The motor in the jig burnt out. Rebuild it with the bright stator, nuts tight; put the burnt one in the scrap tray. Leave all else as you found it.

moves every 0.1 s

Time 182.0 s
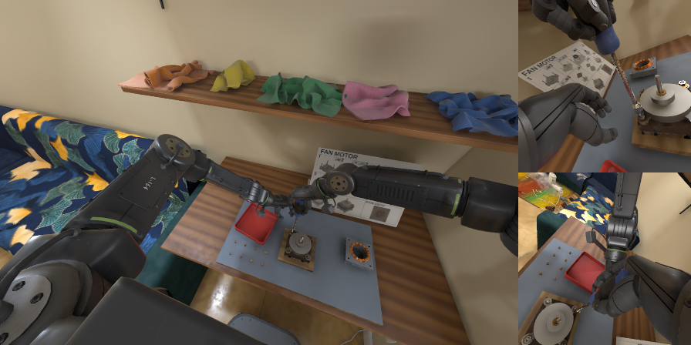C545 R530629330499599487421508561019t512522605i521552605m505556605r492536546l482535543e599553275 L525659343528594483407522469026t512480604i520441606m505442605r492466555l482467550e444570326

R497499498501557502500e507508494 Le501501500
R498498500501564501500
R500496503502563501500
R501496504503555501500
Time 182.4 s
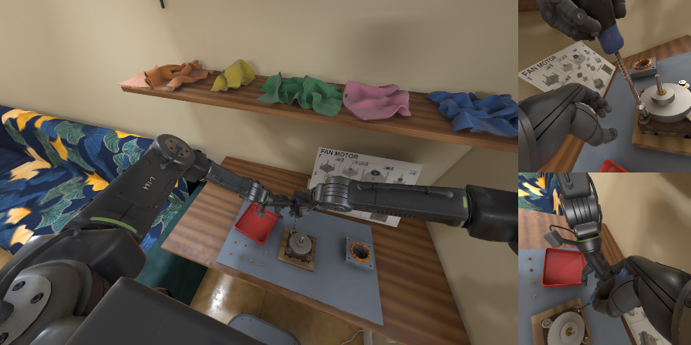C545 R530628329491599490475508597020t512523604i520552605m505557605r492536547l482535543e600557274 L525659343528594483407522469026t512480604i520441606m505442605r492466555l482467550e443569326

R501498503503537500500
R500501501
R500503500
R500505499500502500500
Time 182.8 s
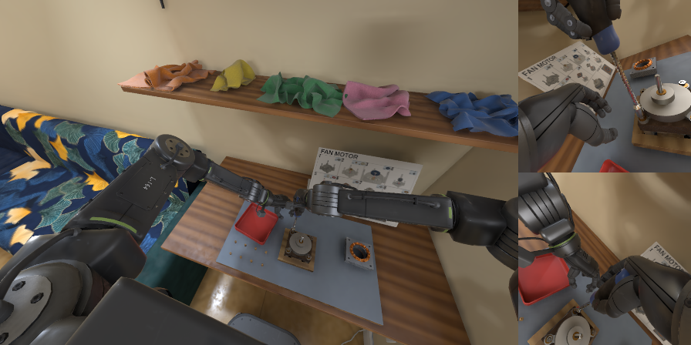C545 R530628330488599496507505600020t512523604i520552605m505557605r492536546l482535543e599561275 L526659343528594483407522469026t512480604i520441606m505442605r492466555l482467550e444569326

R500504498500494500500
R500502498500485500500
R500502497499467500500e508489494
R500503496499448500500
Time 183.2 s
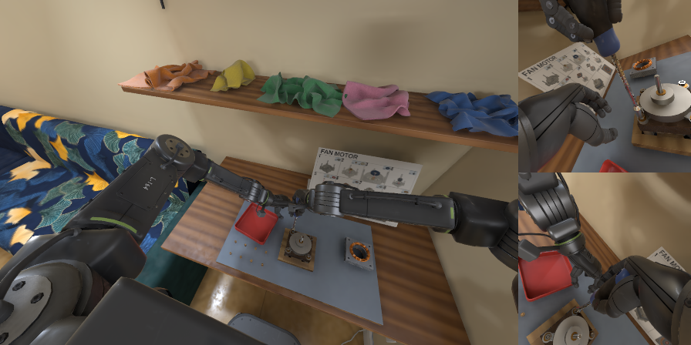C545 R530629331489599494493505600019t512523604i520552605m505557605r492536546l482535543e600560275 L526659343528594483407522469026t512480604i520441606m505442605r492466555l482467550e444570326

R500503496499439500500
R501502497500440501500t499508498
R501502499501444501500
R501502500500442501500e496530502
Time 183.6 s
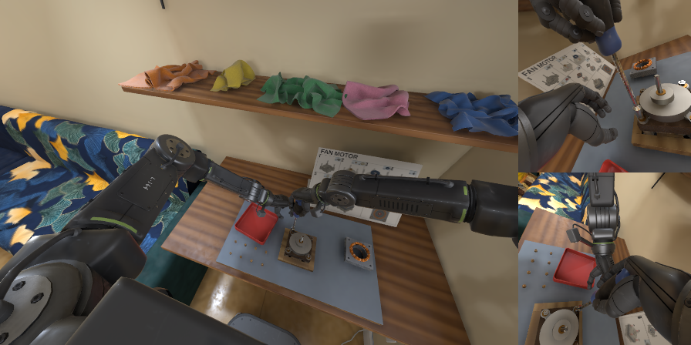C545 R530629329497599488433507574019t512523604i520553605m505557605r492536546l482535543e600554274 L526659343528594483407522469026t512480604i520441606m505442605r492466555l482467550e444570326

R501502499500435501500
R501502497499427502500
R501502496499422502500
R501502496499427502500e455520528
